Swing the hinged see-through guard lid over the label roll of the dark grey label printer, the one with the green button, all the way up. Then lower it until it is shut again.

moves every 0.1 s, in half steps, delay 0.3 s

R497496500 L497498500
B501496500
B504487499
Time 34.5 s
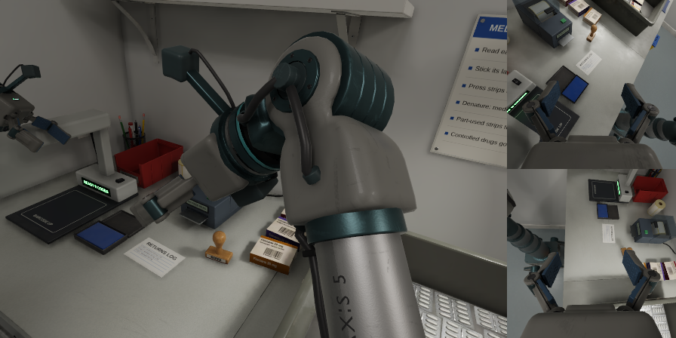C526 R480542329439564547551485585096e516564248 L400563404578562489504477403096e314593389

B509474498
R512502493 L511496494 B513462498
B516452497
B518445496
B519442496
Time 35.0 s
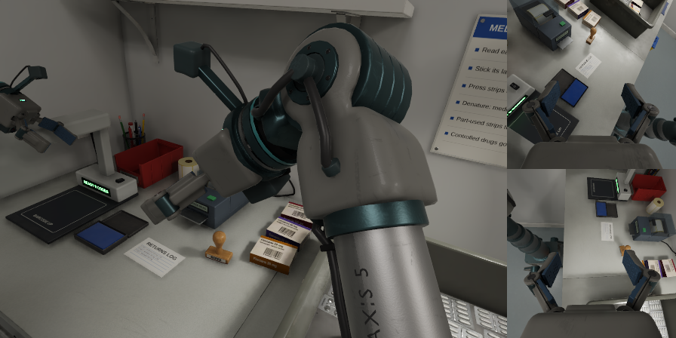C526 R486541329440564547551485585096e522564246 L406563404578561488504476403096e321593388

B519442497
B518446497
B517451496
B514458497
B511468498
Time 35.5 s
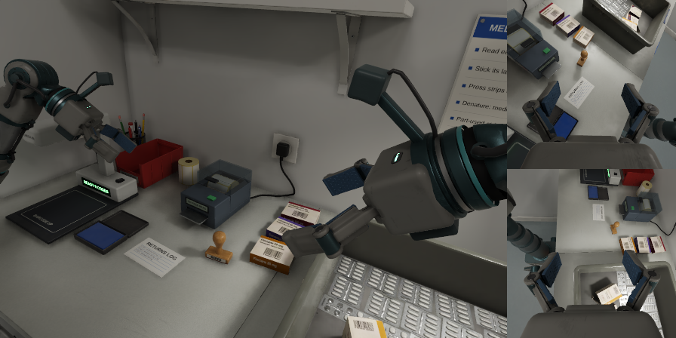C526 R522543320439563548552486584096e552564238 L443563396577562487503477403096e354593383

B507479498
hold
hold
hold
hold
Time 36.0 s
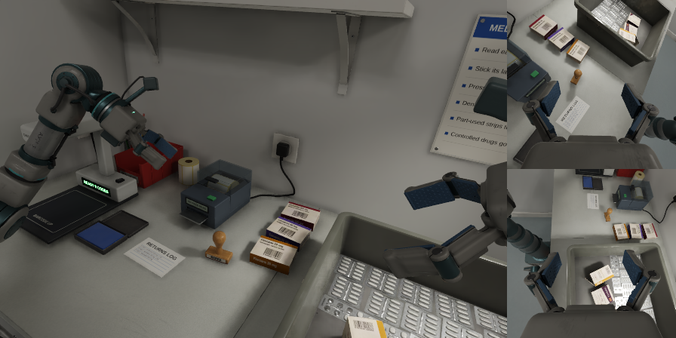C526 R542543315440563549553486584096e574564234 L463563392577562487502477403096e375594380

hold
hold
hold
hold
hold
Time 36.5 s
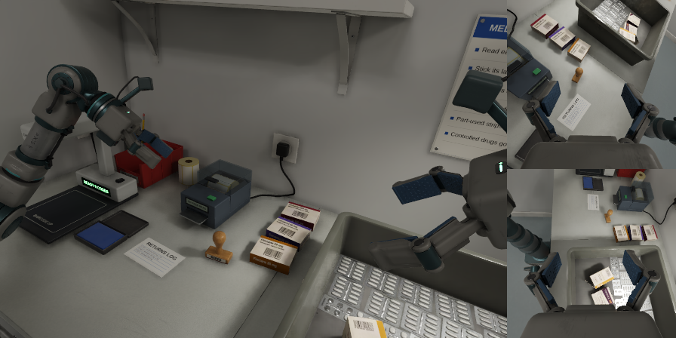C526 R539542317440564549553485584096e574564234 L461563393578561486502476403096e375594380

hold
R483508527496502511460 L502498509494492505462 B500500500
R471520554493502523460 L512500518486484511500
R463528575491504533460 L520504528481480515500
R457532588489506534460 L522506531481476515500
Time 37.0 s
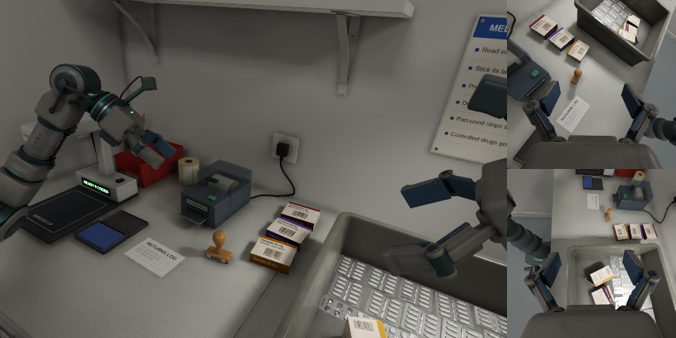C526 R540542316440563549553486584096e574564233 L462563392577562487503476403096e376593380

R450534591489506532460 L521506532484474515500
R447532591492508529461 L519506533487474513500
R447530591494510525500 L516510533490474513500
R448532592495512519500 L515514534493474513500
R448532592494514515500 L513516536497474510500
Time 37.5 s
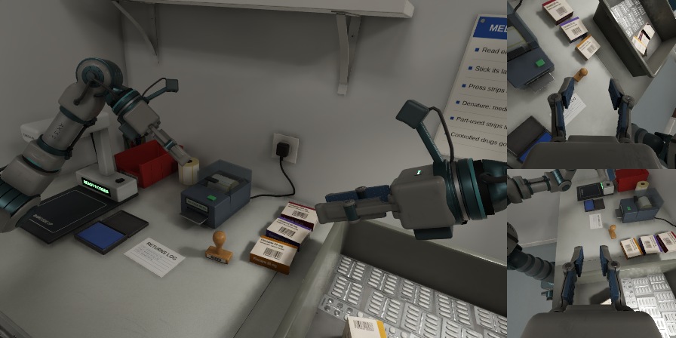C526 R529551339425548546557511581019e574571247 L468565401570571491527463411058e382587382

R447534591494514512500e481514566 L509518534502474509500
R446532589496514508500 L508518532505476509500
R444532588497516502500 L508520532506478508500
R444536588498518497500 L503524533511476507500
R446538586499518493500 L501526533515476506500
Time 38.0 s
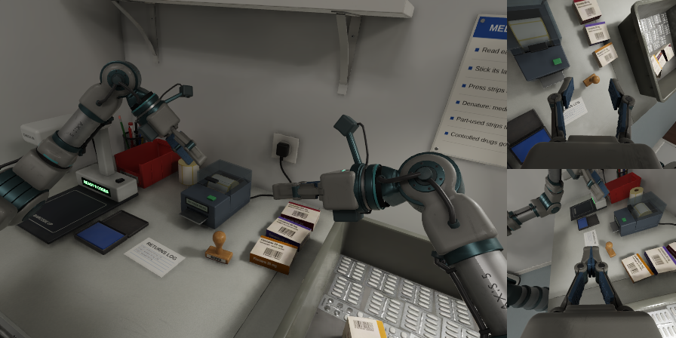C526 R516561365423539551562526574000e570577265 L473570411563578505551463422058e386584383

R446540584500520490500 L498526530517478505500
R446542584499520486500 L498526530519478505500
R445546582498520481500 L497528528522478505500
R447550578500522477500 L497528528527480504500
R449554574500524474500 L494528528529480505500
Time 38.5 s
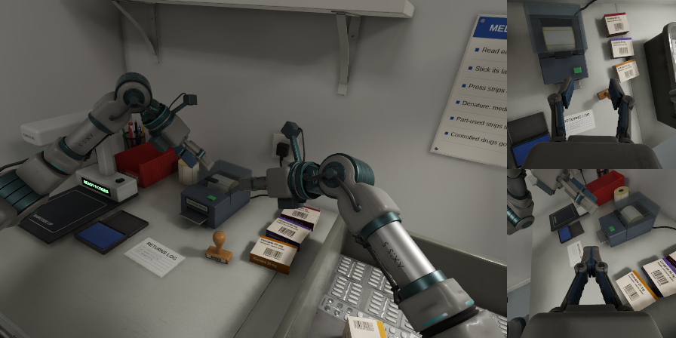C526 R502573389434544561574524562000e563578283 L474577420554579527569476432058e386584383

R454552567500524472500 L493524523529482505500
R464544554502520473500 L494520518528484503500
R476532537501516479500 L494514512522488503500
R488516517500510487500 L498504504
hold
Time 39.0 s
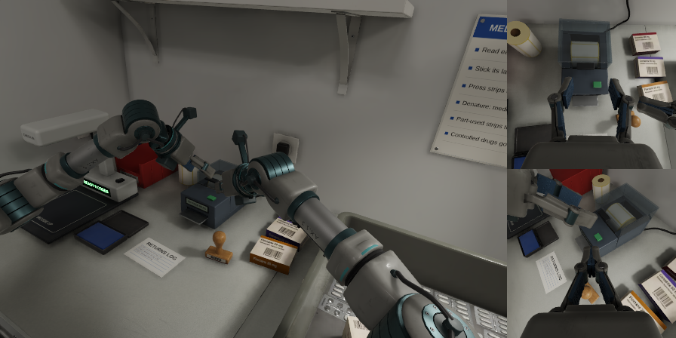C526 R488588410459557571588507546000e550572301 L473586428543571556582495443058e383589382

R503496495 L502496496
hold
hold
hold
hold
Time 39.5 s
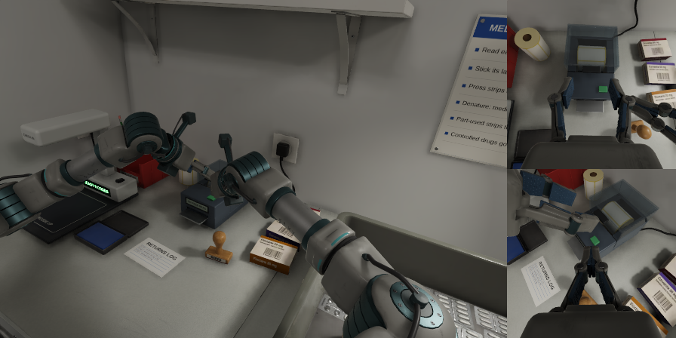C526 R486592414467560573591500541000e544571306 L472587430540567562584500446058e382590381

R501494494 L501494494
hold
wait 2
R495532519 L513514520
R491564540 L526530538501498502500
R491562537498500501500e465530523 L526536538
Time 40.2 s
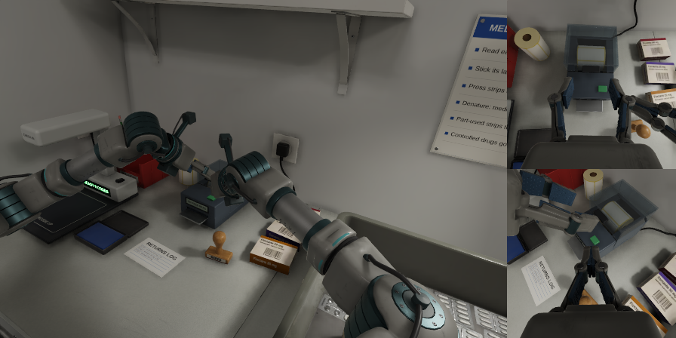C526 R486592414467560573591500541000e545571306 L473587430541567562584500446058e382590381

R493536521e477514516 L521526527
R495518504 L514516514
R499514496 L508508507
R499518496 L505504503
R499520496 L504502502
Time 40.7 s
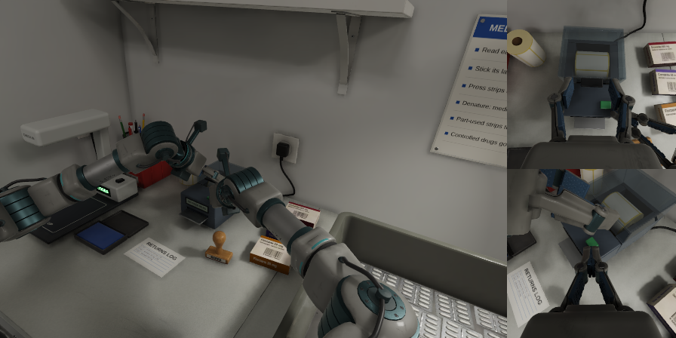C526 R485604422467561572591501541000e538576311 L478594438539567562585500447058e387592381

hold
hold
L500498500500500500460
L500498500500500500460
L500498500500500500460
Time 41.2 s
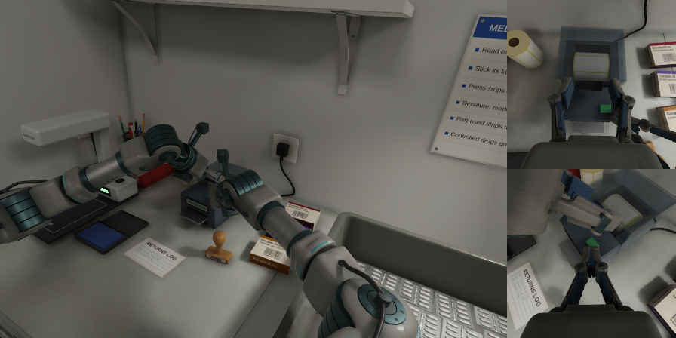C526 R484604422467559574591500541000e539577310 L479596439539567563584500447058e388593381

L500496500500500500460
L502496499500502500490
L502496499502502499490
L502496499502500499490
L502496499500500500500
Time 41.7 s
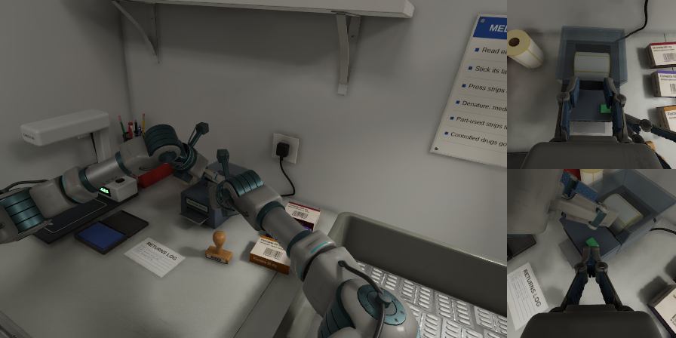C526 R484604422467559574591500541000e539577310 L479596439539567563585500447039e388593381

hold
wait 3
L503490500498500501500
L504484502497500502500
L507476505497500502500
L507464509498500501500
